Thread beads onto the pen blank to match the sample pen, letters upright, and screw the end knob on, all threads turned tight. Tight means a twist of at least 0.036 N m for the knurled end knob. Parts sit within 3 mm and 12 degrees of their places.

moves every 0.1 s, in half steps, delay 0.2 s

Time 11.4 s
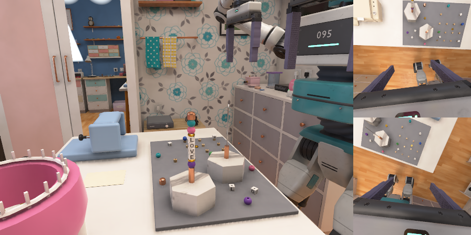C514 R553501446500600500467500594128e553446520 L569505362500600500467500594128e627450316

hold
B502500505
B506500518
B512500535
L500502496 B518501550
R500500496 B522501560
R500500496 B523501565
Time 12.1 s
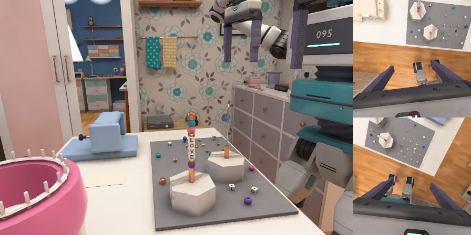C514 R550501438500600499460501592128e547446515 L572505356500600500460500592128e632450315

L502500500 B522501565
B520502559
B517501549
B512501534
L498498502 B506500517
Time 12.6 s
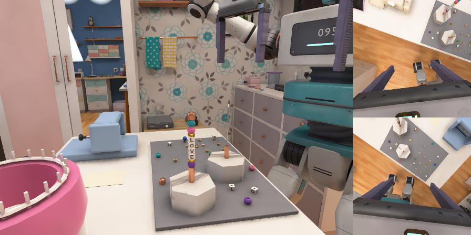C514 R543501410500600500440500580128e522446484 L584505335500600500440500580128e651451309

R500500504 L498498504
hold
hold
hold
R503520478500510500460
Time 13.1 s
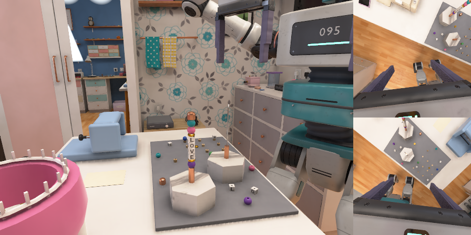C514 R542501405500600500436500577128e516446475 L586505332500600500436500577128e656450309

R505540456500520500460
R504558434500528500460
R503568422500532500460
R500572416500532500460e507510419
R498574416498530502460e511512421
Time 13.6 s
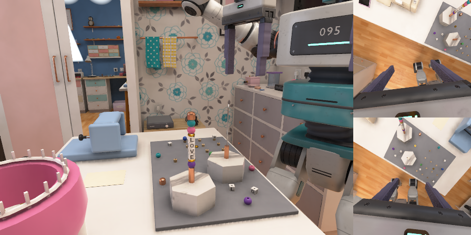C514 R542509397500600500447500585094e516447466 L586505332500600500436500577128e656450309

R495576418498528502460e509522423
R493578420498526500473e509532425
R489580423498522500500e509540429
R487582425498516500500e511546431
R483584427498512500500e514550435
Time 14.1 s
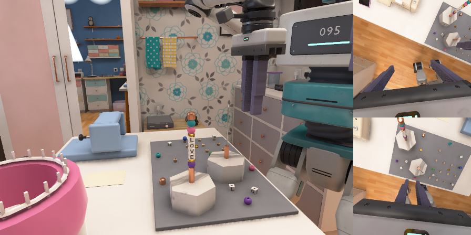C514 R541531372500600501474499597025e518452444 L586505332500600500436500577128e656450309

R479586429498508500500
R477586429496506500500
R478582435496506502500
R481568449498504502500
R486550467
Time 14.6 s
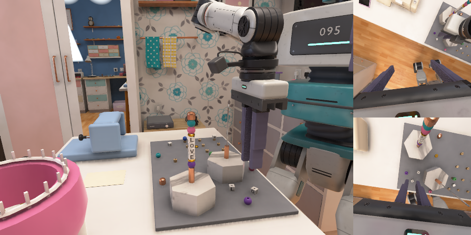C514 R536554353501600501484499599025e522467426 L586505332500600500436500577128e656450309

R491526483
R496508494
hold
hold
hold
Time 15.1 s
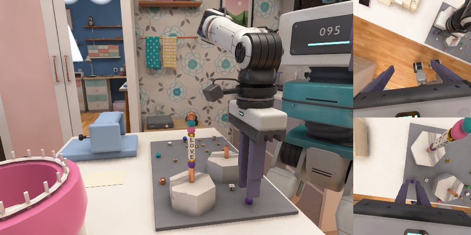C514 R534563347500600501485499599025e526476419 L586505332500600500436500577128e656450309

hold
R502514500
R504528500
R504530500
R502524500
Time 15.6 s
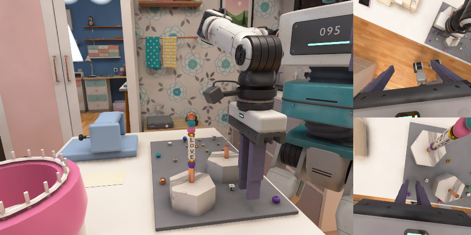C514 R534564347500600500485500599025e526476419 L586505332500600500436500577128e656450309

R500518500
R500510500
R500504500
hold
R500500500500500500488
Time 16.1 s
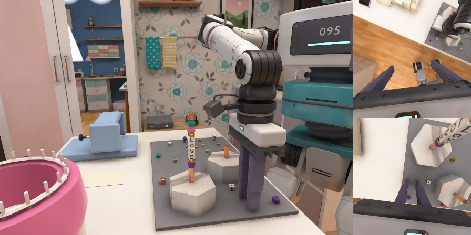C514 R534570347500600500485500599025e526480418 L586505332500600500436500577128e656450309

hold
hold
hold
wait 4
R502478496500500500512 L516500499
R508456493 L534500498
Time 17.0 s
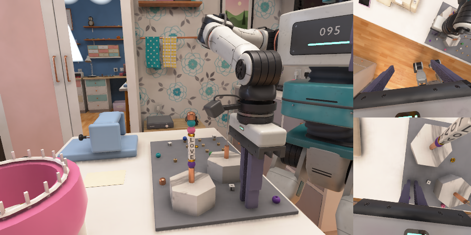C514 R534570347500600500485500599013e526480418 L586505332500600500436500577128e656450309

R524446496 L550500497
R540452503 L556500496
R551470507e508470499 L548500497
R553496508e510482495 L534498498
R541518507e508498493 L518500499
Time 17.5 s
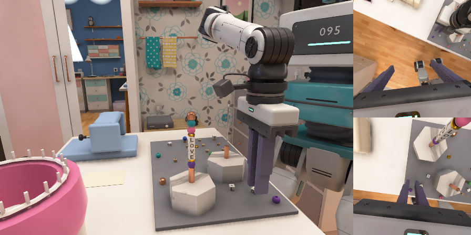C514 R539560347500600500485500599025e527474418 L595505331500600500436500577128e665453308

R524528502
R512520501
hold
hold
R500500500
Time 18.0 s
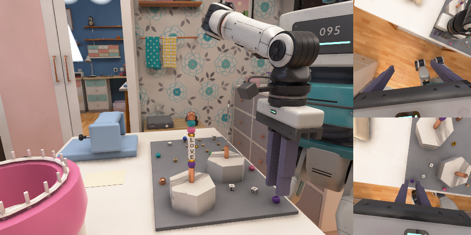C514 R548563348500600500485500599025e529473416 L600505331500600500436500577128e669455307

R500504500
R500516500
R500528500
R500530500
R500524498
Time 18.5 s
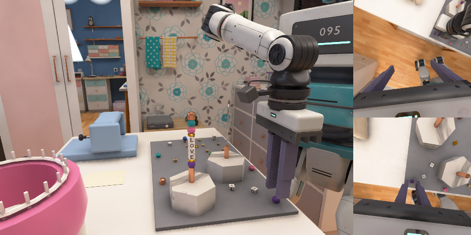C514 R549566348500600500485500599025e529474416 L600505331500600500436500577128e669455307

R500516500
R500510500
hold
hold
R500500500500500500488
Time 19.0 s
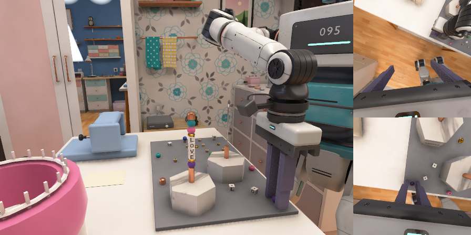C514 R548571348500600500485500599025e529477415 L600505331500600500436500577128e669455307

hold
hold
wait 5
R494476506498506500500
R491448515498512500500
R484422525500520500500
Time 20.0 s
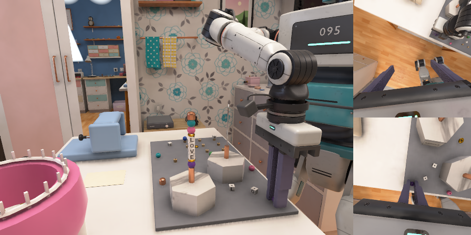C514 R548571348500600500485500599015e529477415 L600505331500600500436500577128e669455307

R480410531502528500500
R476404536500532498500e483436545
R476404538500536498500
R476404538502540500500
R476404536502542500500
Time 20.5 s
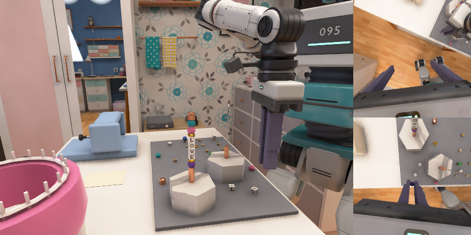C514 R544550355500600499506501600015e524463425 L600505331500600500436500577128e669455307

R471408540502540500500
R467414548502536500500
R462426555500532500500
R460444559500526500500e490468565
R465472552502516500500
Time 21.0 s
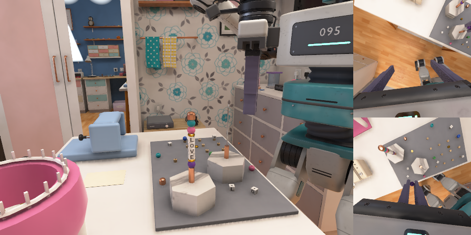C514 R537525366500600500542500591015e522449439 L600505331500600500436500577128e669455307

R474494538502508500500
R485504521 L500500498
hold
hold
hold
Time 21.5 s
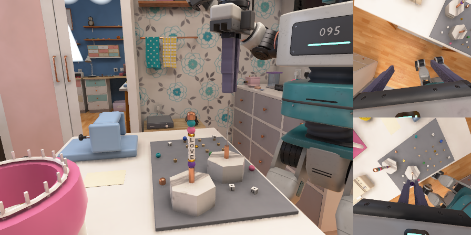C514 R529517377500600499554500584015e519446452 L600505331500600500436500577128e669455307

R500518498
R500534498
R502536500
R502526500
R500518500
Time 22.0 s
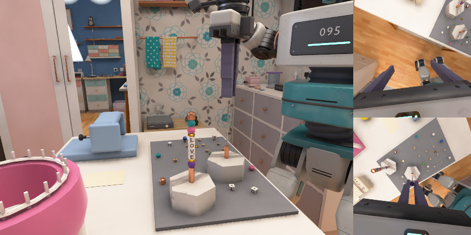C514 R529521378500600500554500584015e519447452 L600505331500600500436500577128e669455307

R500512500
R500506500
hold
hold
R500522500
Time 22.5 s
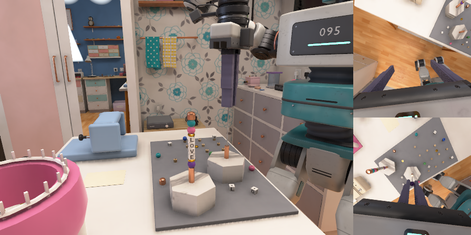C514 R529526378500600500554500584015e518449451 L600505331500600500436500577128e669455307

R500548500
R498572500e491522491
R500580500
R500574500
R500562500
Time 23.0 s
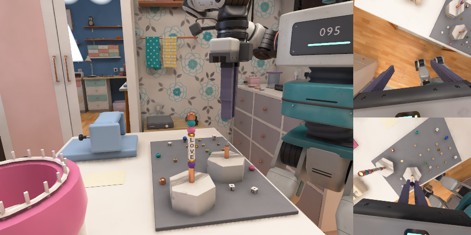C514 R529535378500600500554500584015e516452450 L600505331500600500436500577128e669455307

R500544500
R500528500
R500516500
R500508500500500500510
hold
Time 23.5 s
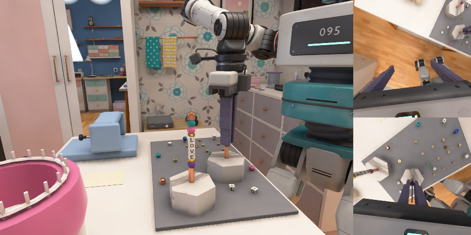C514 R529549378500600500554500584015e514458447 L600505331500600500436500577128e669455307

hold
hold
hold
R500500500
hold
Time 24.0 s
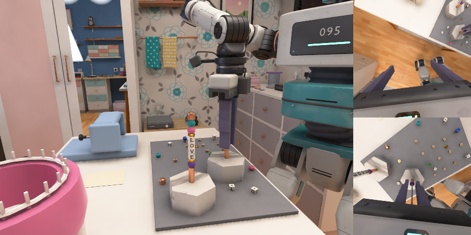C514 R529551378500600500554500584024e514459447 L600505331500600500436500577128e669455307

hold
R481496511500490500500
R459492521500478500500
R445492524500458500500
R443494520500442500500e488508533
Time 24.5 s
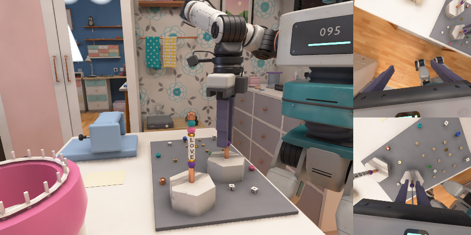C514 R526550379500600500549500587025e514459448 L600505331500600500436500577128e669455307

R447494512500434500500
R454494501500430500500
R465496486500428500500
R474500474500428502500
R484512467500428502500
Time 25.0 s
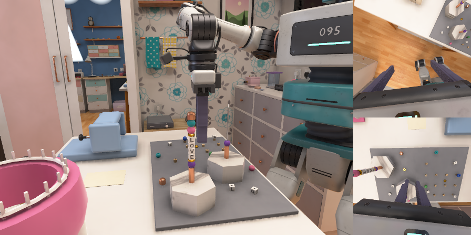C514 R512549382501600500495500600025e510463455 L600505331500600500436500577128e669455307

R487528463500428500500
R488546469500428500500e504530464
R488556475500432502500
R491554483498450502500
R493544490498468500500
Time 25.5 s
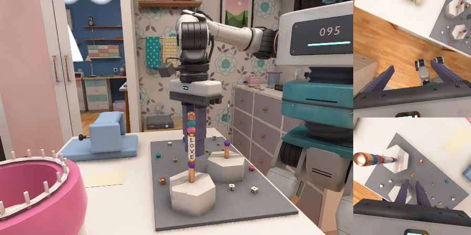C514 R508556374501600500433500575025e511470447 L600505331500600500436500577128e669455307

R496524496
R498508500500496502500
hold
R500500500500500500500
hold
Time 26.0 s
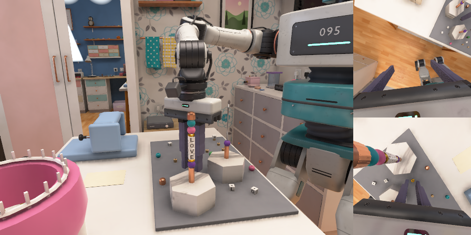C514 R507564372500600500419500559025e511476444 L600505331500600500436500577128e669455307

hold
R498514500
R496528500
R496530500
R498524500
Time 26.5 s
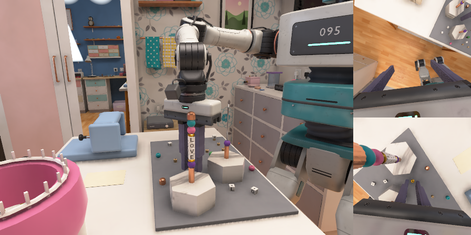C514 R506566372500600500419500559025e511476444 L600505331500600500436500577128e669455307

R500518500
R500512500
hold
hold
R500500500500500500487
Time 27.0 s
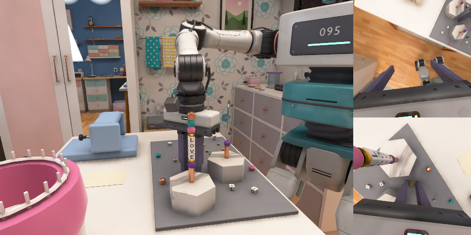C514 R506571372500600500419500559025e511479443 L600505331500600500436500577128e669455307

hold
hold
hold
R500500500500500500497
hold
hold
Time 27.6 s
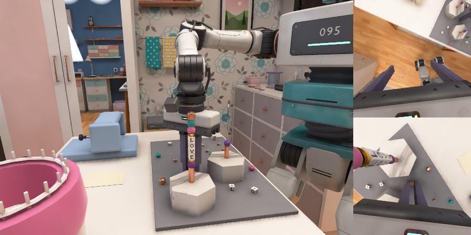C514 R506571372500600500420500559013e511480443 L600505331500600500436500577128e669455307

R502476500
R504448502500502500500
R512424503500506500500
R520412507500510500500e503446516
R525404508500514500500
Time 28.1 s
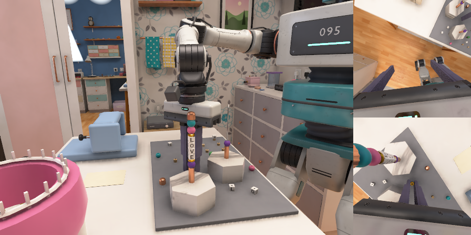C514 R506565372500600500420500560013e511477444 L600505331500600500436500577128e669455307

R525404508500518500500
R522404507502520500500
R522404505502522500500
R528406506500522498500
R535410508500524498500e519450509
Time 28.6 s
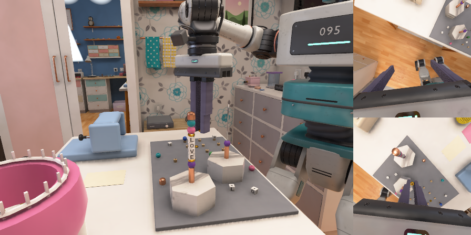C514 R512540374499600500429500570013e512463449 L600505331500600500436500577128e669455307

R547424513500524500500
R557444514502520500500
R553472512502512498500
R541494511500506498500
R522502507500504500500
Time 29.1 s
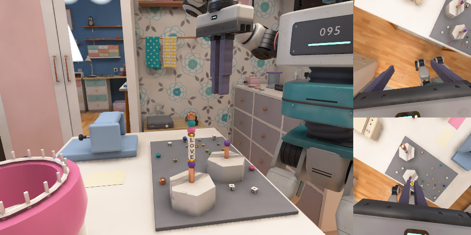C514 R525517377499600500447500585013e516451452 L600505331500600500436500577128e669455307

R506502502
hold
hold
R500518500
R502534498
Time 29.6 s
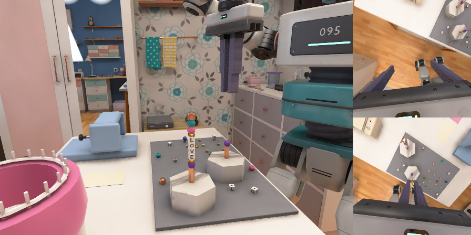C514 R529517378499600500449500586013e517449452 L600505331500600500436500577128e669455307

R500534498
R500526500
R500518500
R500512500
R500506500
